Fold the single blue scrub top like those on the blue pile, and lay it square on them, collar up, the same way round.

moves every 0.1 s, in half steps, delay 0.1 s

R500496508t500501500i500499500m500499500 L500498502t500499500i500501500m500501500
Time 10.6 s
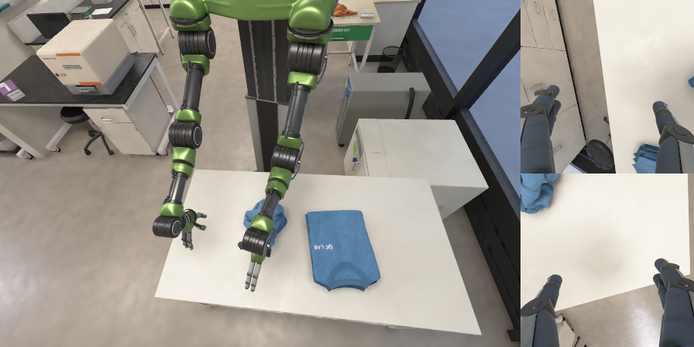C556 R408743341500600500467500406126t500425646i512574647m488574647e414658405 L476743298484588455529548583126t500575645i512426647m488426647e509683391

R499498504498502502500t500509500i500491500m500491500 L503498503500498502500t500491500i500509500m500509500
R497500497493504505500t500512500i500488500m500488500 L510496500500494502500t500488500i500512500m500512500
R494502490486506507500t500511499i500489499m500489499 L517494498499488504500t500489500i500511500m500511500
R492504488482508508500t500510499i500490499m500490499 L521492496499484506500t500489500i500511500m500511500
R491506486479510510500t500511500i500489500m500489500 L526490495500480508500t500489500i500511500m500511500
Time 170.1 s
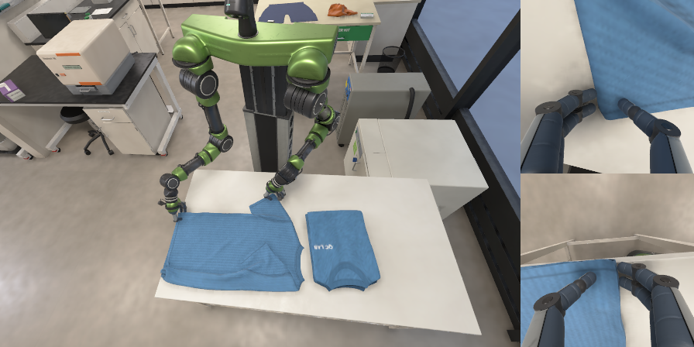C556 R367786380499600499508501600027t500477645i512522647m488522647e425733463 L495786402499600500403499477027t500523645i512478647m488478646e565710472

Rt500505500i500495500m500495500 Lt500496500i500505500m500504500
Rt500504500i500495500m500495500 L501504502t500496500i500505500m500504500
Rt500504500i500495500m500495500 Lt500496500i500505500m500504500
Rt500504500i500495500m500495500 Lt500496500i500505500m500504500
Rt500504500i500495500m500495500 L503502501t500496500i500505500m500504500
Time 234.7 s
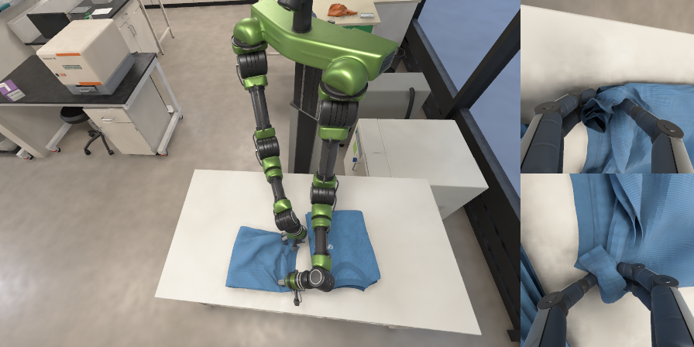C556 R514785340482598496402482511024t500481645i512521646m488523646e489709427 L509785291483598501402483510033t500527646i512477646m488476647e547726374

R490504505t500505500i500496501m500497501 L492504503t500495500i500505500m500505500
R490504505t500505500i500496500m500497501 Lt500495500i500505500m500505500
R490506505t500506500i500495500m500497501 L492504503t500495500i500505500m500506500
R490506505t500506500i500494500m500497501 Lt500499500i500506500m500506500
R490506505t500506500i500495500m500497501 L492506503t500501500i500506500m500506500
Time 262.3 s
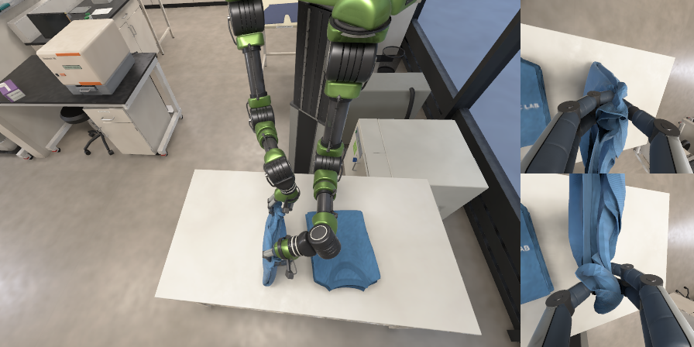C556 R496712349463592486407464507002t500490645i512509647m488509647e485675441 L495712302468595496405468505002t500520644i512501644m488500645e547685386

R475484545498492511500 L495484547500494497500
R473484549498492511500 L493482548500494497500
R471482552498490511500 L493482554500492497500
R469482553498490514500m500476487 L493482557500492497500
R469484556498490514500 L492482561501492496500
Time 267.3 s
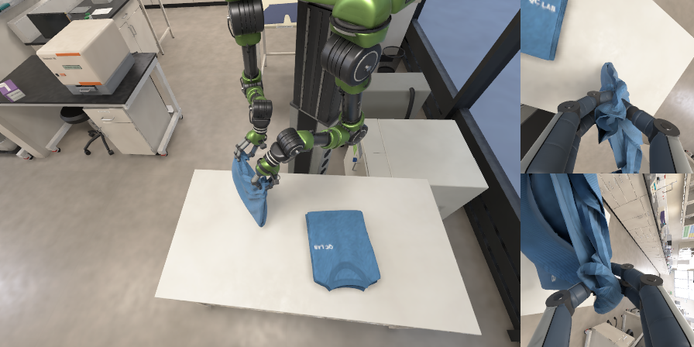C556 R460701407434557451445419480001t500491644i512509647m488509647e472685510 L487701370486598489405484472002t500520644i512500644m488500645e578683424

B499505545
B499506554
B498507562
B498507569
L503498500 B498508574
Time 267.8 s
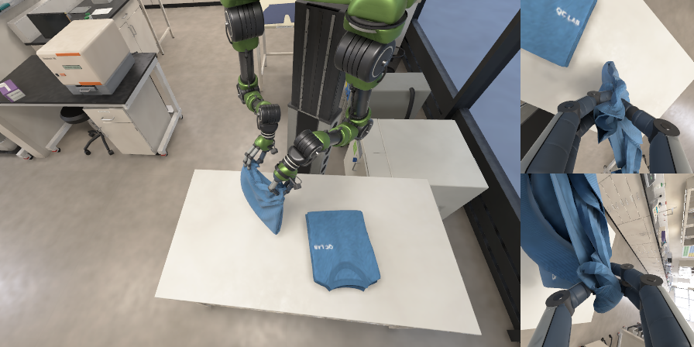C556 R472701395443557441449419471001t500491644i512509647m488509647e467685498 L506701363488598487412484456002t500520644i512500644m488500645e586683432

B498509579
B497510582
B497509585
B497509585
R501498504 B498509584
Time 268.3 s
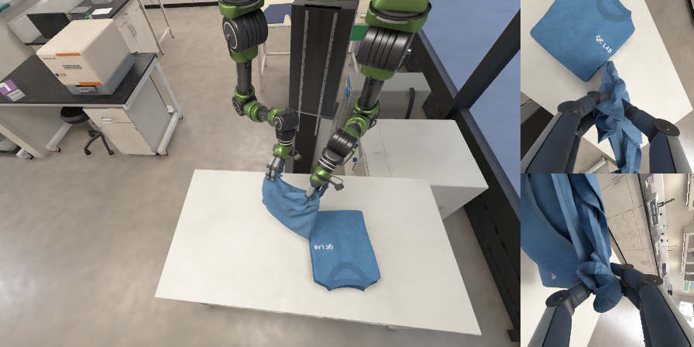C556 R497701379462557427459419458001t500491644i512509647m488509647e463685477 L539701358492598485427484433002t500520644i512500644m488500645e596683447

B498509582
Rt500528483 B498509579
B498508574
B498508567
B498507560
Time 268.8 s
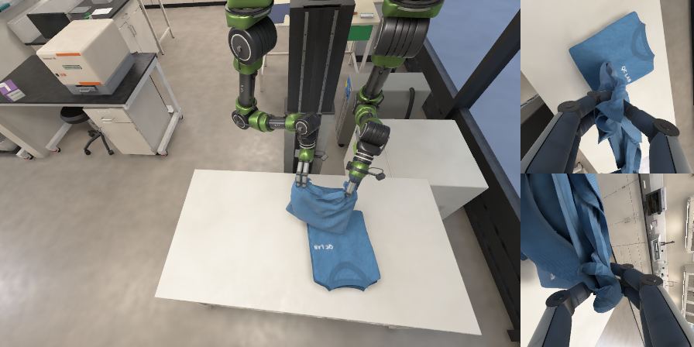C556 R526701371484557419473419448001t500491644i512508647m488509647e466685456 L572701363497598483449484415002t500519643i512500644m488500645e602683464

B498506553
B499504544
B499504534
B500503523
B500502513
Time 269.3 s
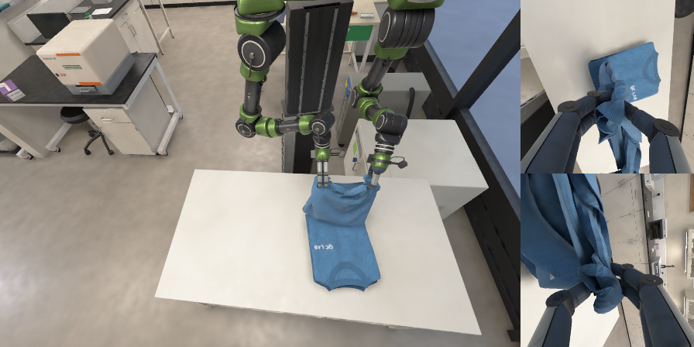C556 R545701371499557418482419444001t500491644i512508647m488509647e470685443 L592701371500598482465483408002t500519643i512500644m488500645e602683476

hold
hold
hold
hold
hold
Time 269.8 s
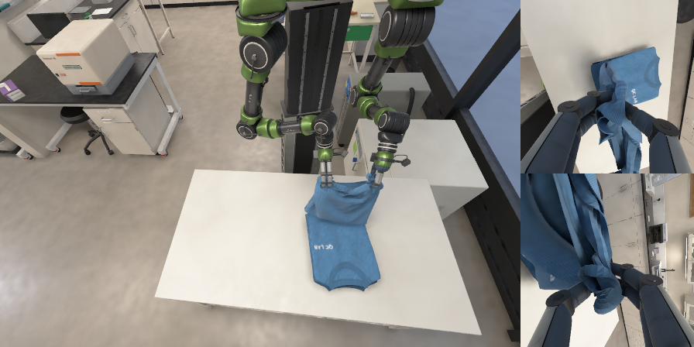C556 R547701371501557418484419444001t500491644i512508647m488509647e471685441 L594701372500598483467484407002t500519643i512500644m488500645e603683477

hold
hold
hold
hold
hold
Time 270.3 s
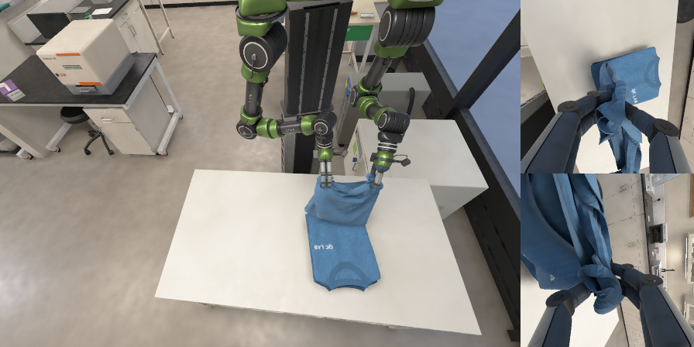C556 R547701371501557418484419444001t500491644i512508647m488509647e471685442 L594701372500598482467484407002t500519643i512500644m488500645e603683477

hold
R499500504 L499500506502500502500
R499500506 L500500512506500503500
R499500508502498500500 L500500518507498505500
R499500510 L499500522509498505500
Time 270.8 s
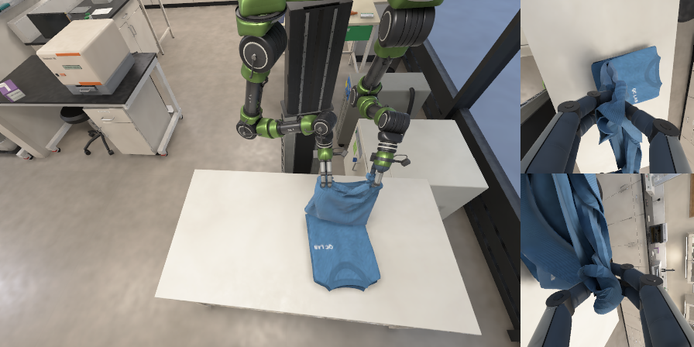C556 R547701372501557418484419444001t500491644i512508647m488509647e471685442 L594701372499599484467484407002t500519643i512500644m488500645e602683477

R500502512504496501500 L498502526511498508500
R500504514 L500502528515500508500
R500506516504496503500 L500506532517498510500
R500508518504496503500 L499508536517498510500
R499510520504496503500 L498510542516498512500
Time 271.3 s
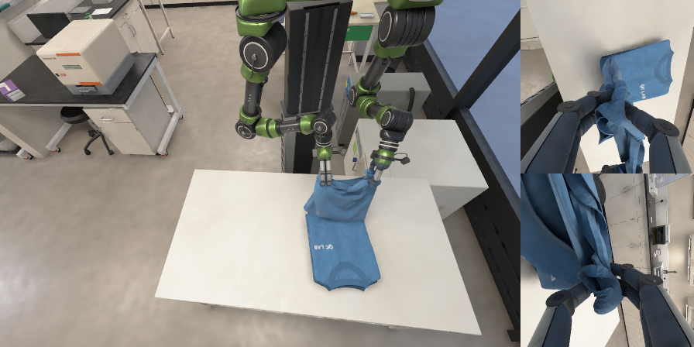C556 R547702374502559419485420442001t500491644i512508647m488509647e470684442 L594701378494600492469491405002t500519643i512500645m488500645e601683477

R501512522504498501500 L498512546514500512500
R501516524504498501500 L497516548512500512500
R501518524506498503500 L497518548509500509500
R501520520506498503500 L498520542507500509500
R502522516506498503500 L498522532505500509500
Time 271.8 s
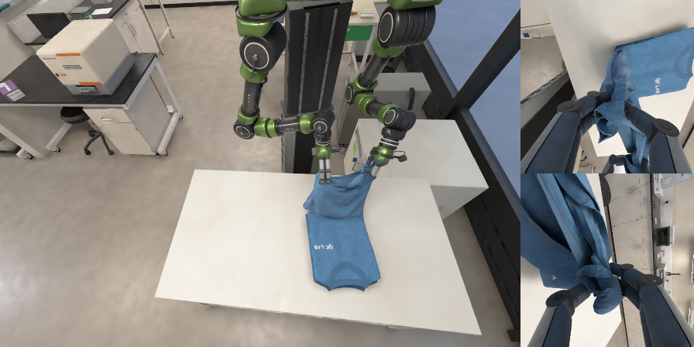C556 R548705378503561421487422439001t500491644i512508647m488509647e468684441 L593705387486599502470498405002t500519643i512500645m488500645e598681483

R502524512506500501500 L499524522
R501524508508500501500 L500524514
R499522504508500499500 L501524510
R500520502508500499500 L499520506
R500514502 L499514504
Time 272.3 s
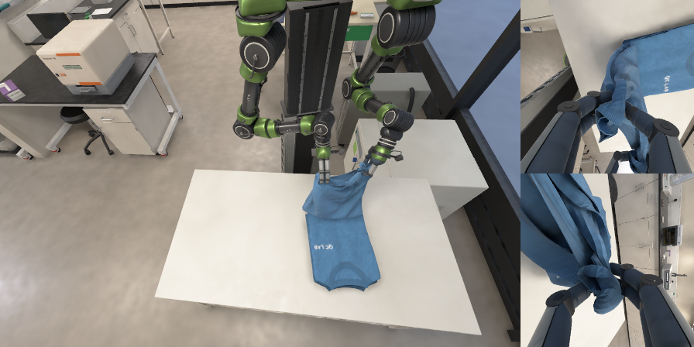C556 R548710381503565424488425435001t500491644i512508647m488509647e467684441 L593709392482598504470499405002t500519643i512500645m488500645e595678488

R500508502
hold
L500500502
hold
hold
hold
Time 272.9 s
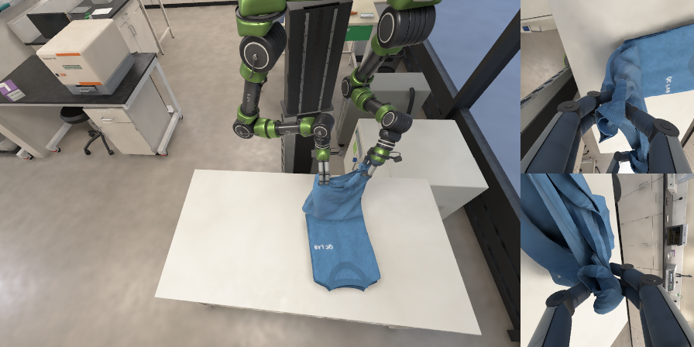C556 R548712381503567426488426433001t500491644i512508647m488509647e467684442 L593711392482598504470499405002t500519643i512500645m488500645e594677489

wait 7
R500498502
R499496506 L499496504504502501500
R499492510 L499494506506504503500
R498490514498500502500 L501490510507504505500
R498488518 L500488512509504505500
R497486522 L500486516511504506500
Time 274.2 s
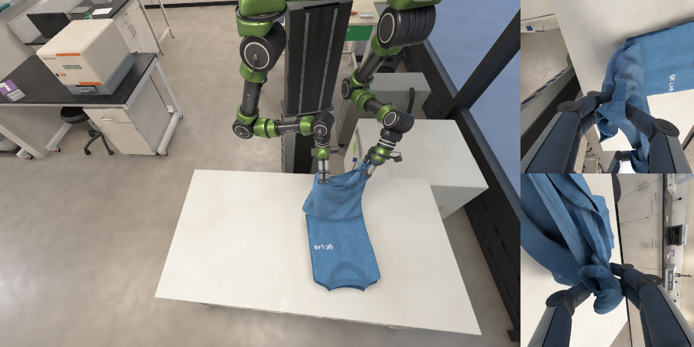C556 R548710382503566425488426434001t500491644i512508647m488509647e467684441 L593710393481598508468501405002t500519643i512500645m488500645e594678488

R497486524498500500500 L500484516513506506500
R498484528 L499486520515506508500
R498486530496498499500 L499486522517508510500
R497486534 L498486526519508511500
R497486536 L500486526519510511500
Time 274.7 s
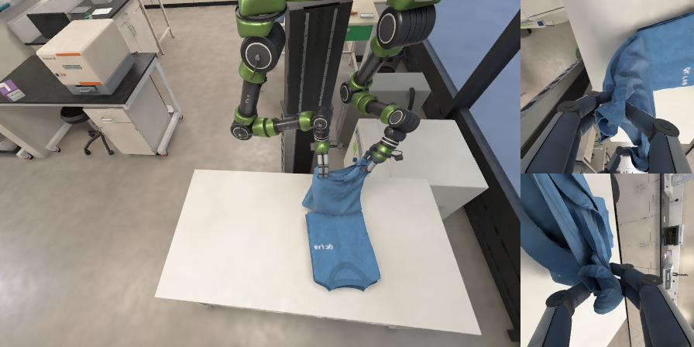C556 R547707388503565424489425435001t500491644i512508647m488509647e464683439 L592708397476595518463509407002t500519643i512500645m488500645e593680484

R497488536 L500488526519508511500
R497490534 L500490526517508510500
R498492532 L501494524515508510500
R498494530 L501494522513508510500
R498494526 L499496520513508510500
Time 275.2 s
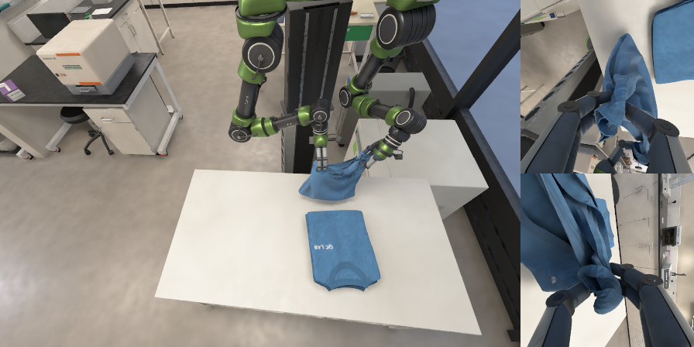C556 R547705395503565424489424435001t500491644i512508647m488509647e462683436 L592705403471590531457517411002t500519643i512500645m488499646e591682479

R499496524 L500496518511506508500
R499498520 L500498516509506505500
R500498516 L500498514507504505500
R498498512
R499498506
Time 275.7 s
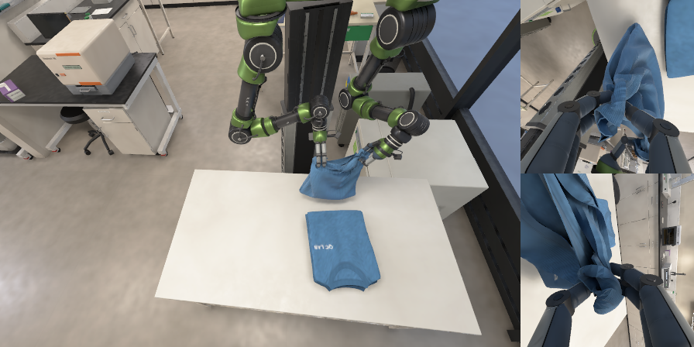C556 R547705399503565424489424435001t500491644i512508647m488509647e461682433 L592705407468586539452520415002t500519643i512500645m488499646e591682476

L500498502502500500500
hold
hold
hold
R500500502
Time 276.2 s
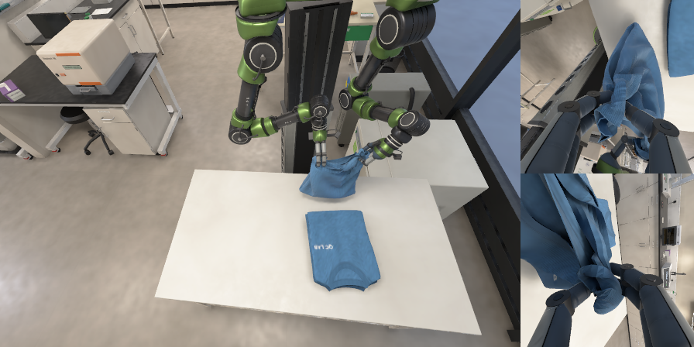C556 R546705399503565424489424435001t500491644i512508647m488509647e461682432 L592705407467586540452521415002t500519643i512500645m488499646e591683476

hold
hold
hold
hold
hold
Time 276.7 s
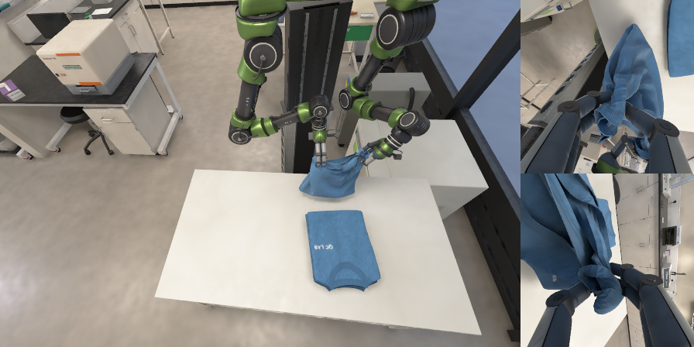C556 R546705399503565424489424435001t500491644i512508647m488509647e461682432 L592705407467586540452521415002t500519643i512500645m488499646e591683476

hold
hold
hold
hold
hold
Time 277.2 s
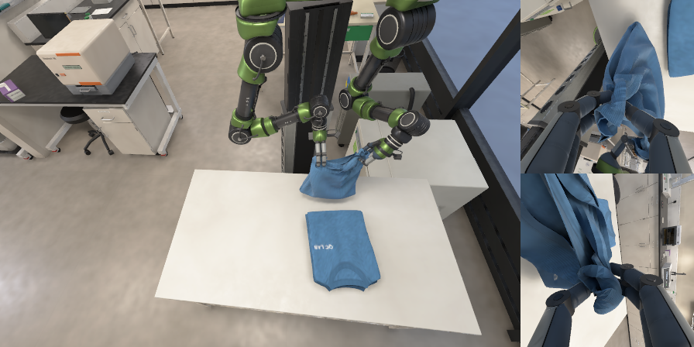C556 R546705399503565424489424435001t500491644i512508647m488509647e461682432 L592705407467586540452521415002t500519643i512500645m488499646e591683476

hold
hold
hold
hold
R500504498 L500504498498500498500
R501508494 L501508496496498497500
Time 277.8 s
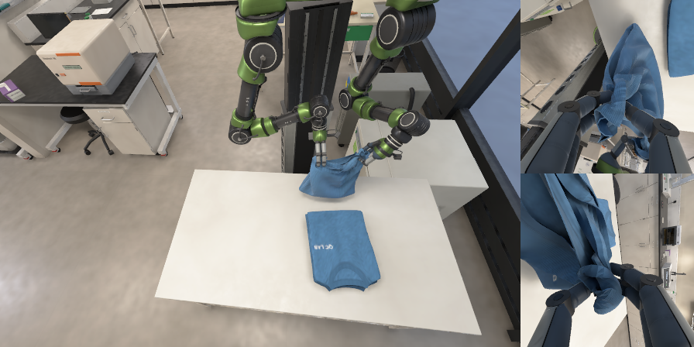C556 R546705399503565424489424435001t500491644i512508647m488509647e461682432 L592705407467586540452521415002t500519643i512500645m488499646e591683476

R502512488 L501512492495496495500
R502512486 L501512490493496495500
R502514484502502500500 L502512488491494493500
R502514482 L502514486489494490500
R505516478 L502514482489494490500
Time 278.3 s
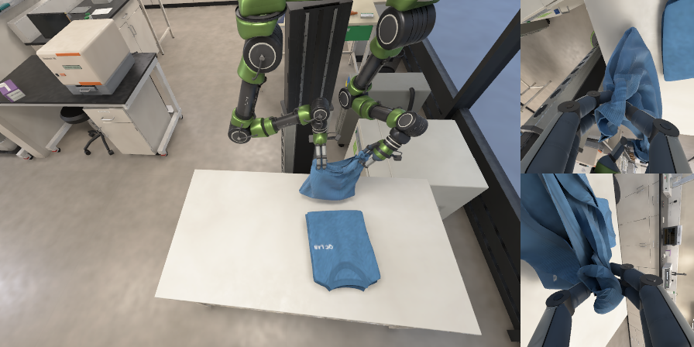C556 R547707397503565424489425435001t500491644i512508647m488509647e461682434 L592707405469588536455519413002t500519643i512500645m488499646e591682478

R506514475502500500500 L503514480488494488500
R504512470 L503512476488492488500
R505510466504500501500 L502510472488492488500
R504508460 L503506464487492490500
R506506454504500501500 L502504458485494490500
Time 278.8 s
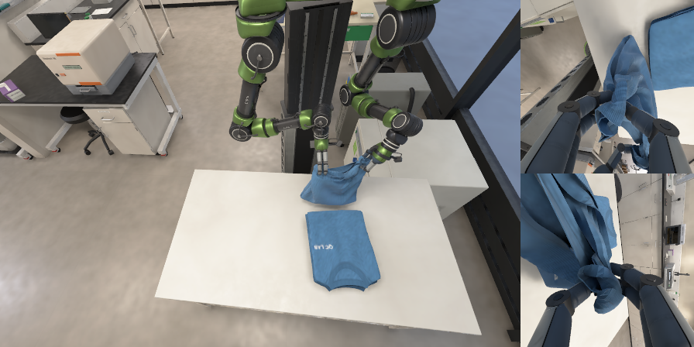C556 R548710391503566425489426434001t500491644i512508647m488509647e463683437 L593710400475593527461515409002t500519643i512500645m488499646e592681481

R505504448 L505504452486494488500
R506502442504500501500 L503504446486494488500
R504502440 L504502442486492488500
R504502442504500501500 L504502440484492488500
R501502446 L504504440486494488500
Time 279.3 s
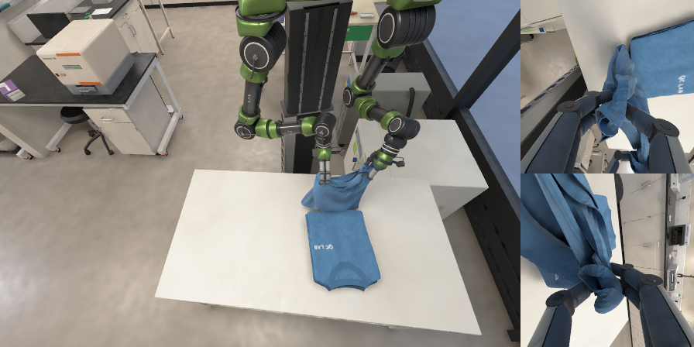C556 R549711380502568427489428432001t500491644i512508647m488509647e470684441 L594711390482597516466509406002t500519643i512500645m488499646e596682478

R501504450504500501500 L502504442489496490500
R500506454504500499500 L502504442491498491500
R500506456 L502506444493500491500
R500506460504502499500 L502508444493500491500
R500508460 L502508444493500493500
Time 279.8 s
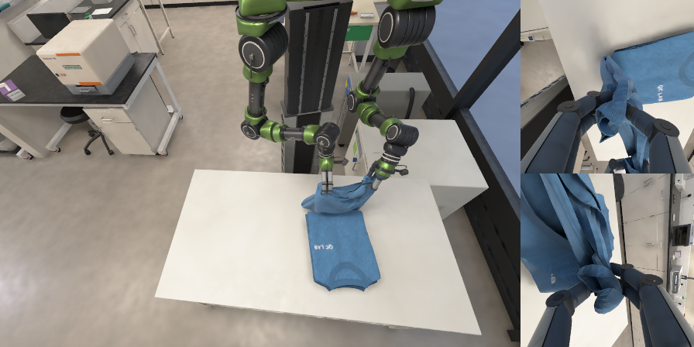C556 R549713369503571429489430430001t500491644i512508647m488509647e477686442 L595712377489599508469504405002t500519643i512500645m488500645e599685470

R500510460506502499500 L501512446495498493500
R500516460508502499500 L501514448497498494500
R500520460510502499500 L499520449499498492500
R500526460510502499500 L499526451499498492500
R500530460510500499500 L499532451499498492500
